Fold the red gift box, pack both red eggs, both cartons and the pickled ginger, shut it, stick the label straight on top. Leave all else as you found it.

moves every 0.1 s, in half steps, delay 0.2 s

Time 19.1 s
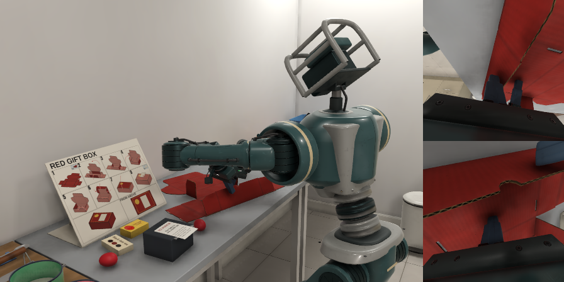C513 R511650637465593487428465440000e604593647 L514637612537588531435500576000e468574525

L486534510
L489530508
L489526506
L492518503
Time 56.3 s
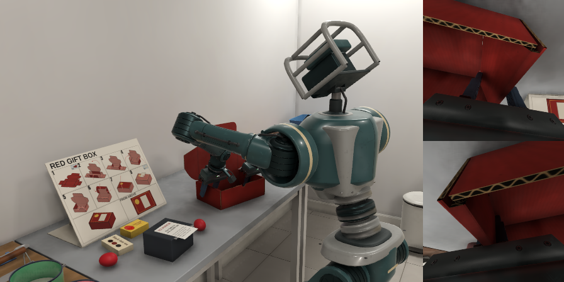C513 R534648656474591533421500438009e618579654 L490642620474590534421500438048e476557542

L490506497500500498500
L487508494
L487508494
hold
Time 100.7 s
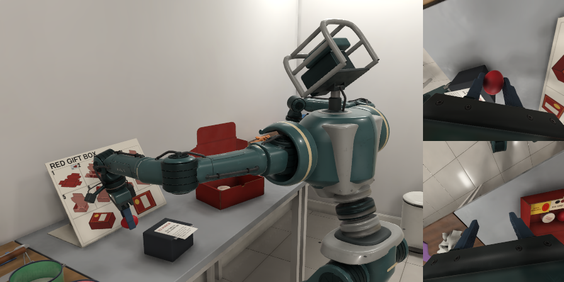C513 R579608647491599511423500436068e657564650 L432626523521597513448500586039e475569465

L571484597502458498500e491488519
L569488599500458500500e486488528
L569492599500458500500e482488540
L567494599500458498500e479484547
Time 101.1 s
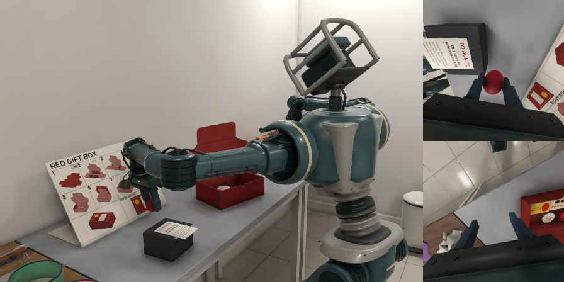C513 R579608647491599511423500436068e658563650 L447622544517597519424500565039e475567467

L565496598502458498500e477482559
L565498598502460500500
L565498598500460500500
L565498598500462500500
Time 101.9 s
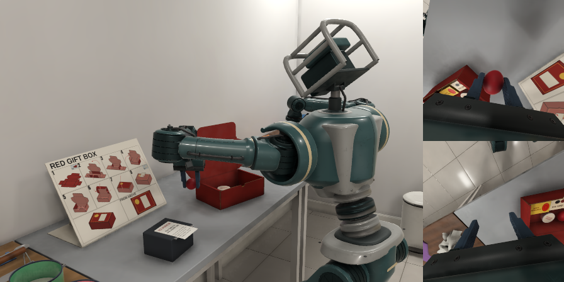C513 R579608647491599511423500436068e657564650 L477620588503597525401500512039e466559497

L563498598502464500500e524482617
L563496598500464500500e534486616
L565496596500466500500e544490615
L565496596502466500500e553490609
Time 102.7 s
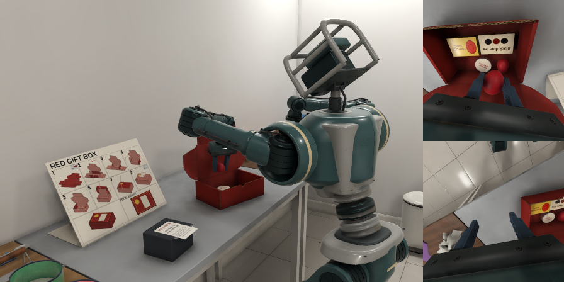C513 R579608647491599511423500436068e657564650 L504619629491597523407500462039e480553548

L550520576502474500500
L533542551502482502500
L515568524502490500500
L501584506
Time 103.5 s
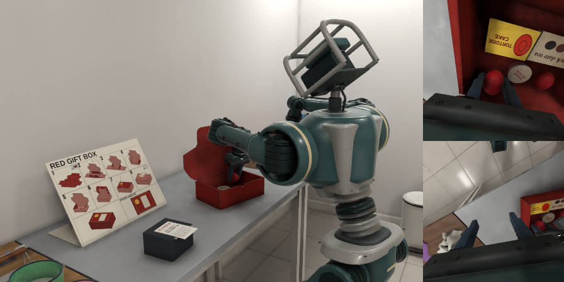C513 R579608647491599511423500436068e657564650 L519640652484597520422500437039e504567572

L500514500
hold
hold
hold
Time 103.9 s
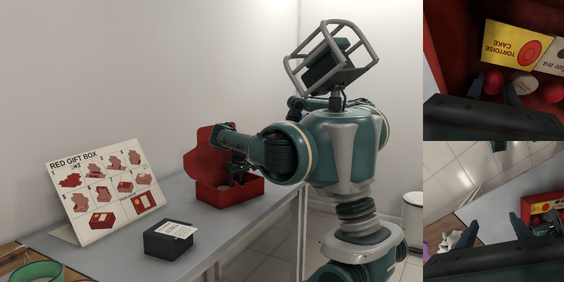C513 R579608647491599511423500436068e658564650 L519647651484597520422500437039e505571572

R500500500500500500468 L500500500500500500510
L500500500500500500509
hold
hold
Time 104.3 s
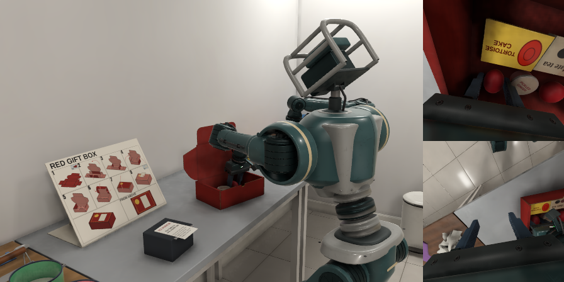C513 R579608647491599511423500436060e658564650 L519647652484597520422500437047e505571572

hold
hold
L500480500
L500446500
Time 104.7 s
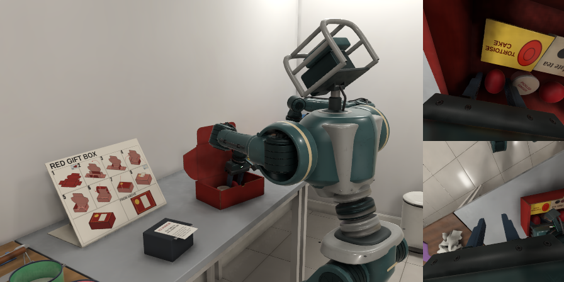C513 R579608647491599511423500436036e658564650 L519647652484597520422500437048e505571572

L498414500
L500396500e493438491
R478486499502500500500 L503412478500502500500
R436460497506500503500 L509454437500506500500
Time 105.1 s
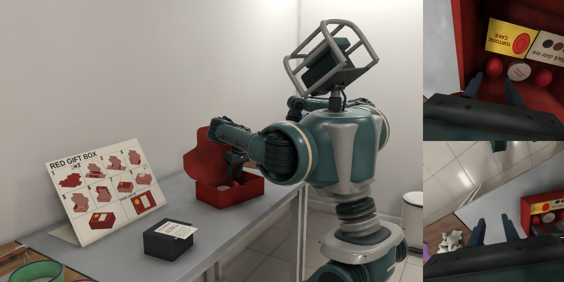C513 R579608647491599511423500436036e658564650 L519636652484597520422500438048e503566571

R404442494507500507500 L512486405498512500500
R396438493509502507500 L518498389498520500500
R400440494509502507500 L527492387500528498500e441466433
R398438493509500507500 L530480387500534498500
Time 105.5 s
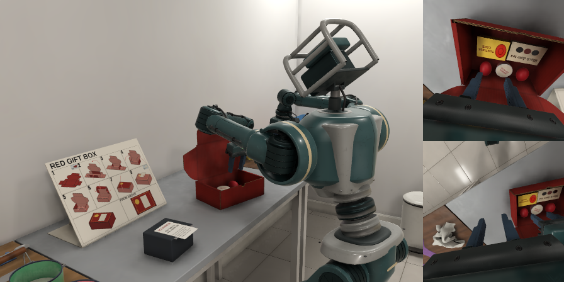C513 R564599646488598514423500436036e645560653 L521623637485596522418500443048e494554563

R398438491509500507500 L526468389498540500500
R398440491509500507500e408456481 L520458390498546500500
R398440493509500507500 L498448401498552498500
R398440493509502507500 L465442418498558498500
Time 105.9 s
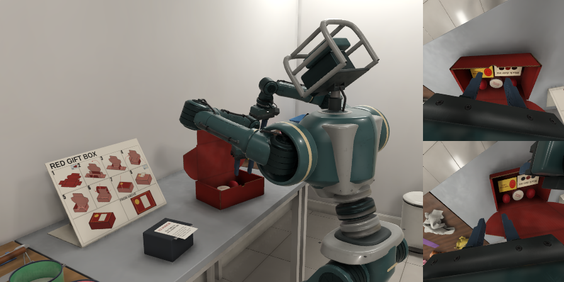C513 R542586645483596521423500437036e623553653 L527617612491596526405500468048e482547548

R396444495509502507500 L435442444500558500500
R394450495509500507500 L413448473500552500500
R391460496509500509500 L399454498498548500500e478516428
R387476498509500509500 L393460511498546500500e487516454
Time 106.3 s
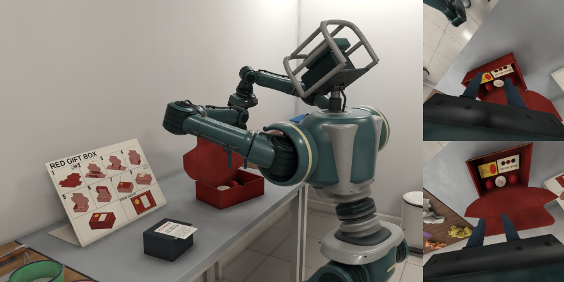C513 R519573643479594527422501438036e602544646 L517605597502596528400500510048e471545524

R383494499511500508500 L393464527500546500500e493516481
R381510501511500508500 L393472539500546500500e498514512
R411514501507500507500 L399478552500546500500e504510541
R459508502 L406484565502546500500e510508568
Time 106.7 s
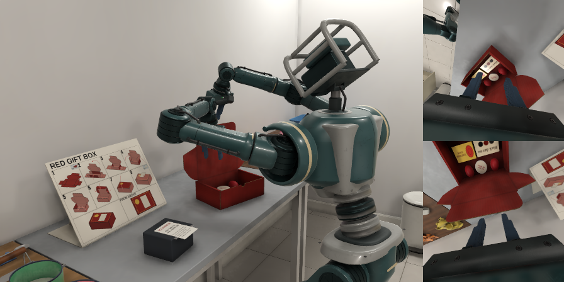C513 R494569642474591533422501438036e582541631 L494596600513596525410501543048e468549513

L417488569502542502500
L428492564502536502500
R500502502 L435494559502532502500
L458496538500520502500
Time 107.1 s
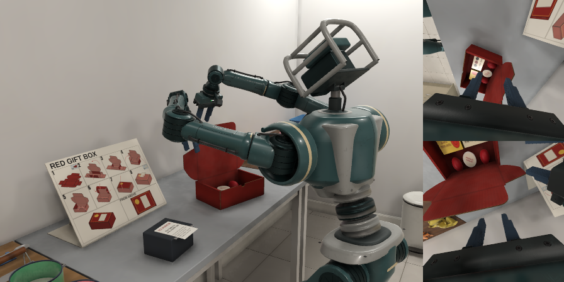C513 R485570642472589535422500438036e572542621 L474592614521596520429501570048e470551526

L486498516
hold
L500500500502500502500
hold
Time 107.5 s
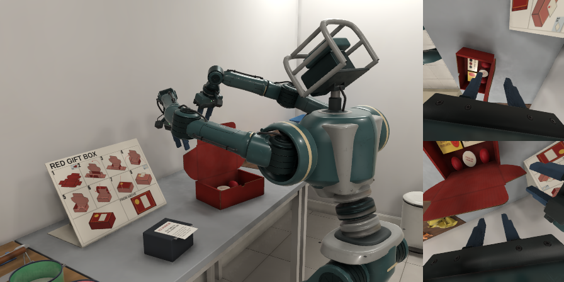C513 R485570643472589535422500438036e572543622 L467592620524595518438501578048e475553539

L500502502500500500488
R500512500 L507520505
R498526500 L519542509
R498534500 L521552511e496516499
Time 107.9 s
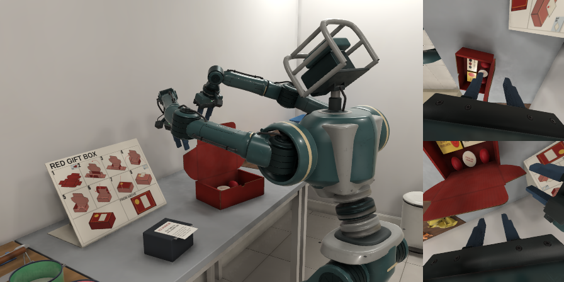C513 R485570642472589535422500438036e572543622 L467592620523596518438500578040e475553539

R500534500 L515548510
R500522500 L509532505
hold
hold
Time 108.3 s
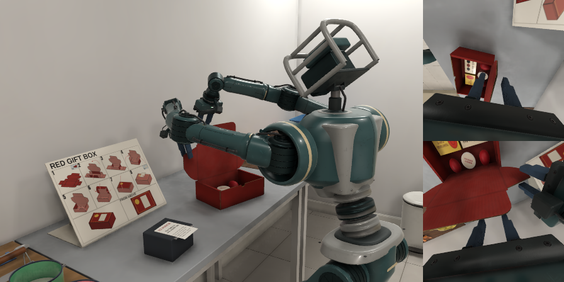C513 R485577642472589535422500438036e573546624 L471603622523596518438501578036e474557539

hold
R503500496 L500500500500500500464
R505498495 L500500500
R505498493
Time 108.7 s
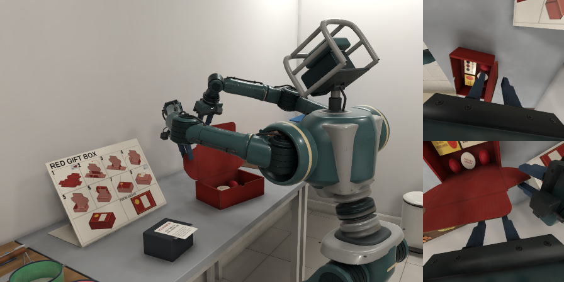C513 R485578642472589535422500438036e573546625 L471603622523596518438500578036e474557539

R505498493
R505498493
R507498491
R517502480 L500502500
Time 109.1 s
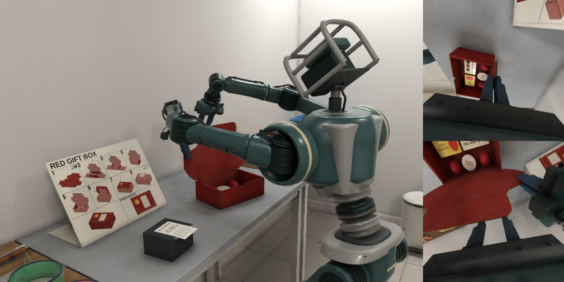C513 R486577641472589535422500438036e574546626 L471603622523596518438500578003e474557539

R525506469e521492519 L500506500
R527512466
R527520466
R525530469
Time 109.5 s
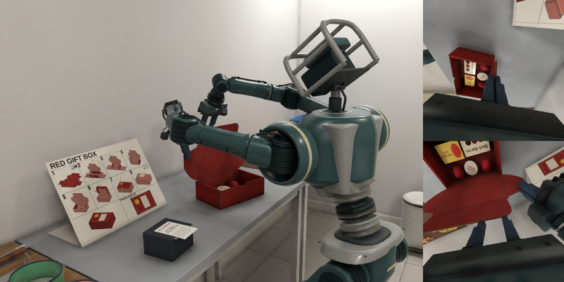C513 R490578636472589536422500438036e577545629 L471603622523596519438500579002e474557539

R520532475 L500506502498498500500
R506512489
R495484505
R490450515500498498500
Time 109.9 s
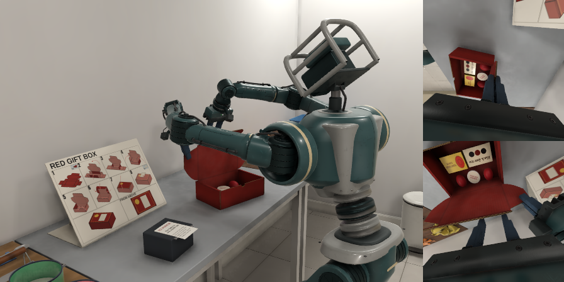C513 R495583630471589536422500438036e580546633 L471603622523596519438499579002e474557538

R495428521500494498500
R517434533498480498500 L500506500
R545450549499464496500e557482539
R565462564499450494500e579492556
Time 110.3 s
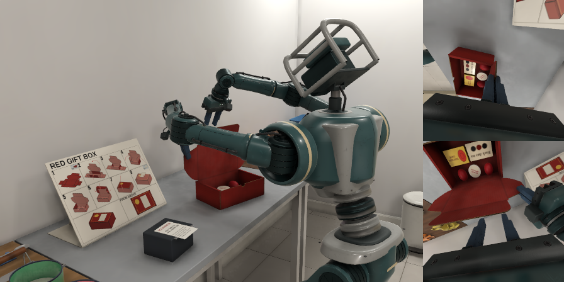C513 R494571634471589535424501435036e580542630 L471603622523596519438499578002e474557539

R575470567499442492500e585506557
R579478568499440492500e582514550
R577484568499440492500
R571498565499440492500
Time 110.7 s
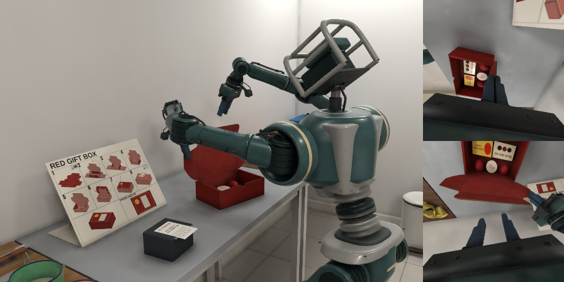C513 R506564645465591523449503414036e595541641 L471603622523596519438499578002e474557539

R566516560499438492500
R559536555499438492500
R551552552499440492500
R544572547499440492500
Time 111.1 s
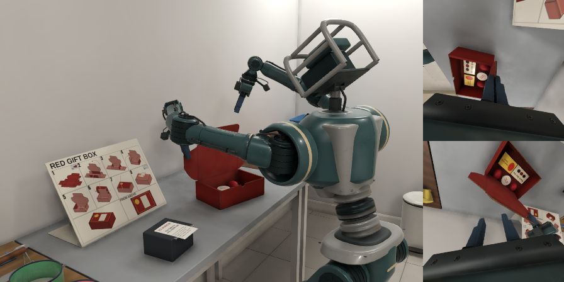C513 R524564661463593503499503400036e609546649 L471603622523596519438499578002e474558539

R538588544499440492500e516540512
R534600543501440492500
R531592539501444494500
R521558523501464496500
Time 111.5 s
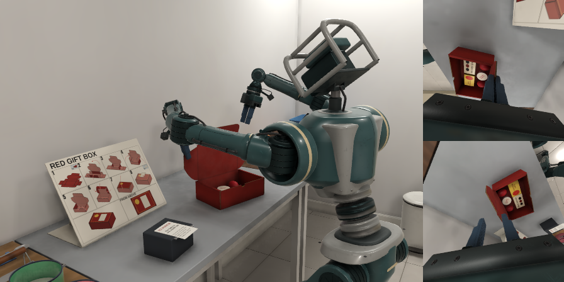C513 R534581671471595487544501410036e614556652 L471603622523596519438500578002e474557539

R507518507500488498500
hold
hold
hold
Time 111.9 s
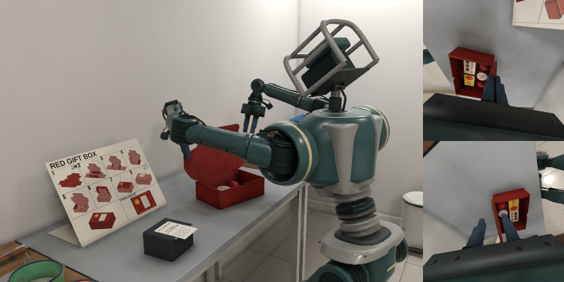C513 R538591675477596482562500422036e614561653 L471603622523596519438499578002e474557539

hold
R490520497
R483538493
R483542493
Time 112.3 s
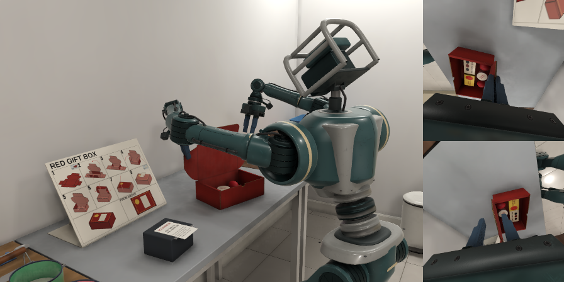C513 R537591675477596482562500421036e614561653 L471603622523596519438499578002e474557539

R487538494
R489538492
R491536493
R494522497
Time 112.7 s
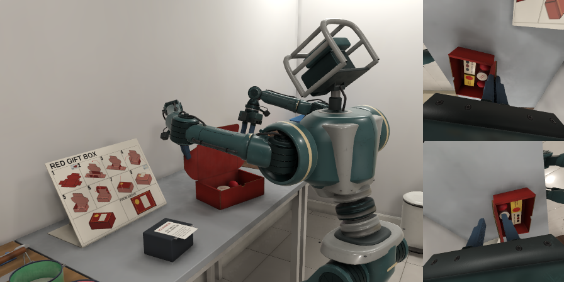C513 R534600674477596482562500422036e612566653 L471603622523596519438500578002e474557539

hold
R500500500
hold
R500500500500502500464
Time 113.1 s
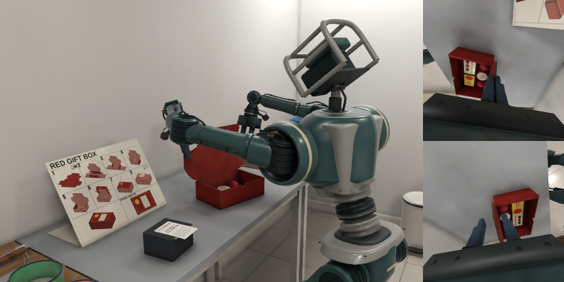C513 R533604673477596482562500421036e612568653 L471603622523596519438500578002e474557539

R500500498500504500500 L502502498498496500500
R502500498500506500500 L503500496498494500500
R502500498500506500500 L503500496500494500500
R502500498500506500500 L502500498500494500500
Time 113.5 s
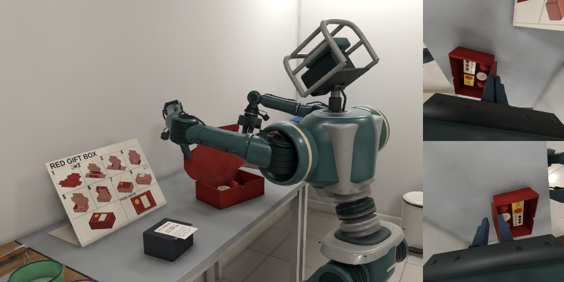C513 R533604673477596482560500420016e613568653 L471603622523596519436500577002e474557538

R500500498500508500500 L502500498500494500500
R502500498500510500500e510494501 L502500498500492500500
R503500494500514500500 L505500497500486500500
R505500493500522500500 L507500493500478500500e493488481
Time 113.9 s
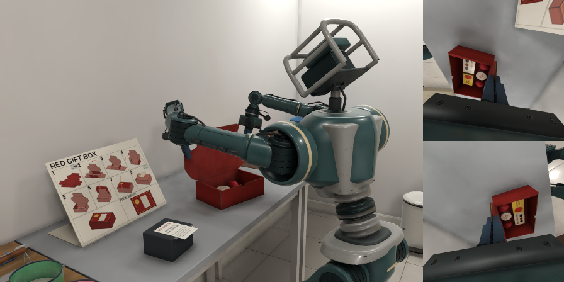C513 R534604672476596484556500417002e614568654 L472603622522596520432500574002e473557537

R506500487500534500500 L514500490500466500500
R507500481500546500500 L518500488500454500500
R507500477500556500500 L522500489500444500500
R504500474498562500500 L526500490500438500500
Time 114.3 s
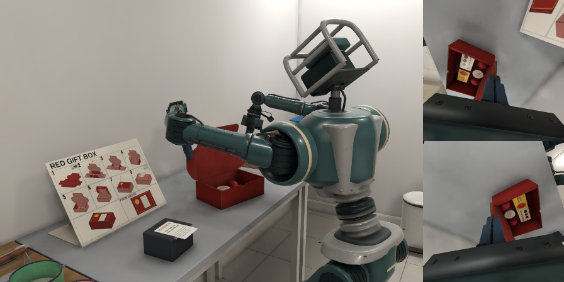C513 R535604670473596490537501407002e619567655 L474603620517596524418500558002e471556533

R500500472498564500500 L527500492500436500500
R498500471498564498500 L529500494500436500500e505472495
R494500473498564498500 L528500500500438500500
R492500473498562498500 L528500502500438500500
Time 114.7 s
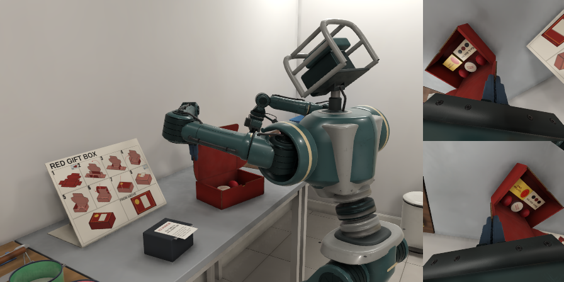C513 R536604664470595503491501400002e625568655 L479603618504595529401500514002e470553527

R490500474500560500500 L527500506500440500500
R487500476500558500500e470484496 L525500508500442500500e518474527
R487502476502556502500 L525502508504444503500
R489504476505550505500 L525504506507450505500
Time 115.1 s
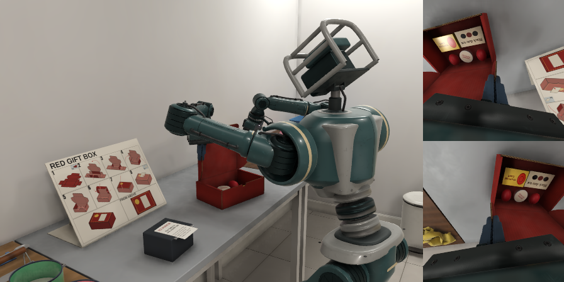C513 R534604659475595516446501416002e622566655 L485603618491596528405500467002e472547529

R496508475509538509500 L524510499511462508500
R501514476514526514500 L521514493516476512500
R509520477520512517500 L520520485522488517500
R516524476525502520500 L519524479525496520500e496492483
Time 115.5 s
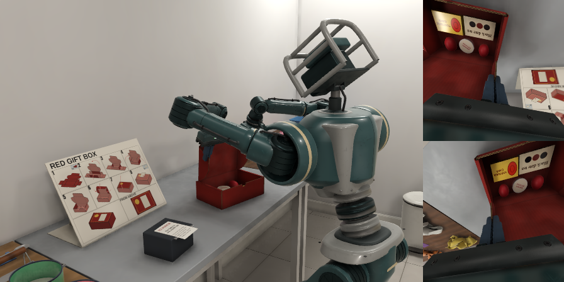C513 R532605655477593528422500437002e617564654 L489604619478593528421500439002e475543533

R518526476527498520500 L519528479525502520500e498494488
R517528478527498520500 L519530479525502520500e495508495
R513528480528500518500 L519532479525500520500e495520507
R513530482528500518500 L517532480525502520500e496526514
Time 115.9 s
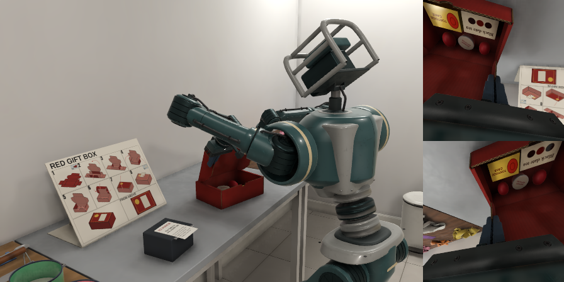C513 R536611649463579549419498441002e623568655 L494609614461579547424501435002e475541530

R510528483524498518500 L516530484522502517500e497528520
R510524487520498513500 L514526490518502515500e499528522
R503516492513500508500 L509518495511502508500
L504508499
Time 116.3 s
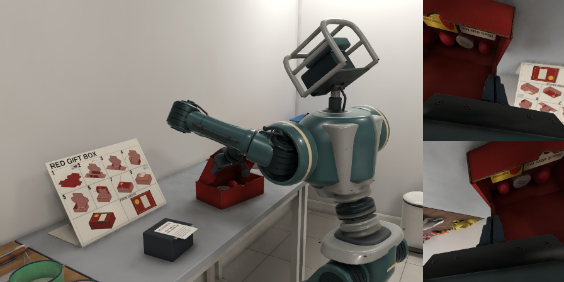C513 R539617645452562562420497441002e625574655 L497615610450562561424502435002e474546532

hold
hold
R498500500501498496540
R498500500501498496540
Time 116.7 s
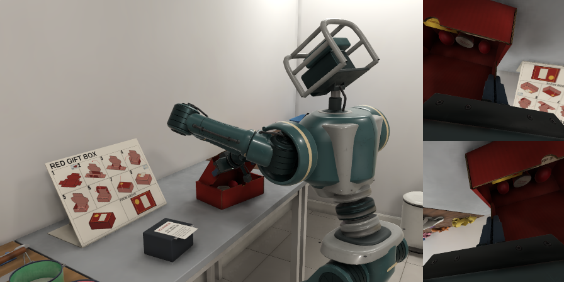C513 R539618644450558564419496441002e625576655 L497616610448558563424502435002e474548534

R498500502502500498540
R500500502502500498540
R500502502500500498535
hold
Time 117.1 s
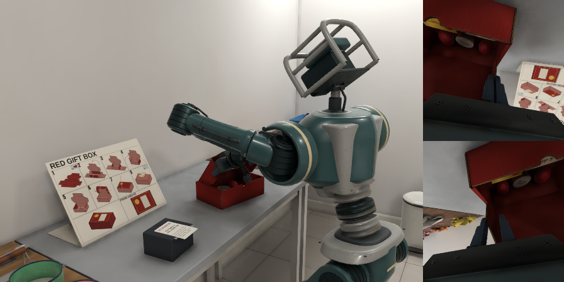C513 R539618644451558564420498440029e624576655 L497616610448558563424502435002e474548534

R500500500
hold
hold
hold
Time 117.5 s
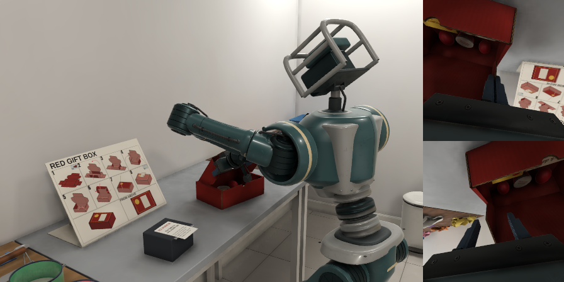C513 R539618644451559564420498440060e624576655 L497616610448558563424502435002e474548534

R507490491
R520472473
R526454449499492494500e492468501
R520444430499476482500
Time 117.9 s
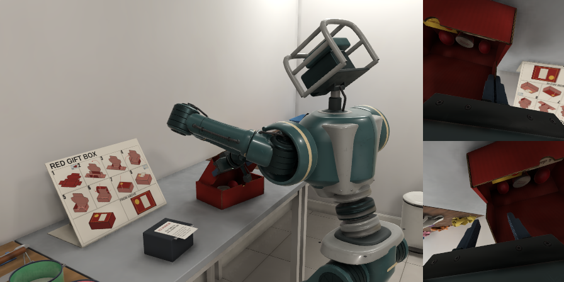C513 R540616643451559564420498440060e624576655 L497616610448558563424502435002e474548534

R512440417500466472500
R509440410499460467500
R505438412499458465500
R498436417501454464500e456428482
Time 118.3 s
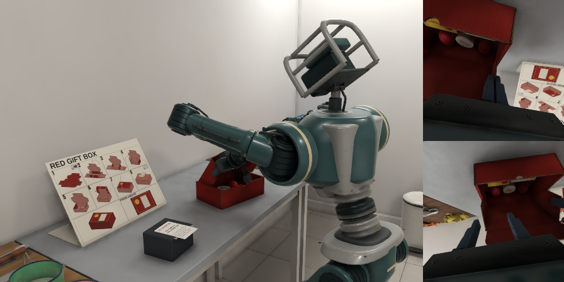C513 R544605629449565556430507429060e621567655 L497616610448558563424502435002e474548534

R488436432503454462500
R474438454505454462500
R458444480507454465500
R445448504511454467500
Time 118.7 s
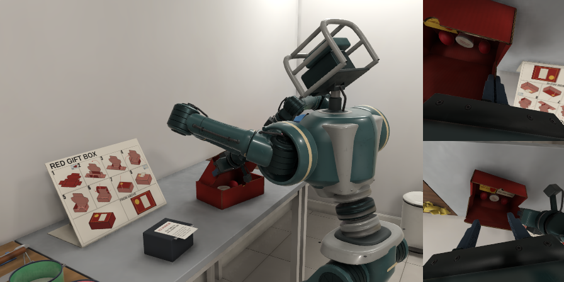C513 R543590610453580539466525409060e612552651 L497616610448558563424502435002e474548534

R431452526515454468500
R423456545517454468500
R421468555520454471500
R425482560522454473500
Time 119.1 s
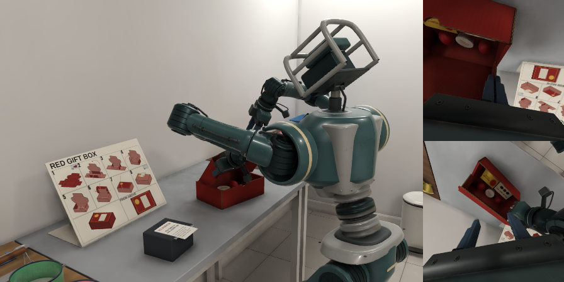C513 R530578613463587532507537407060e604545647 L497616610448558563424502435002e474548534

R444512554522456475500
R469550544523460479500
R490566527520470485500
R506558503511486494500
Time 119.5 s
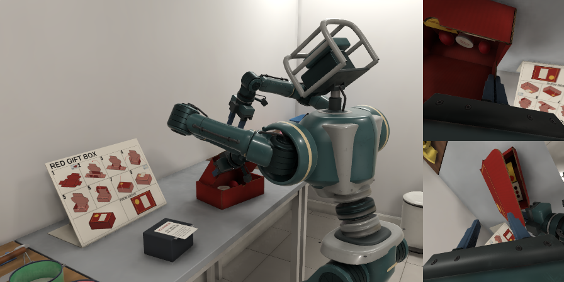C513 R516578624470589534545544422060e596544642 L497616610448558563424502435002e474548534

R509538491
hold
R500502498500500500500
R500500500
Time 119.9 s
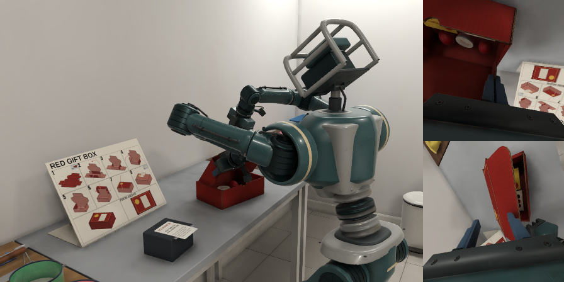C513 R517588625471588537555547431060e595549644 L497616610448558563424502435002e474548534

hold
L502504500498502498540
L502504500498502498540
L500502502498500498540
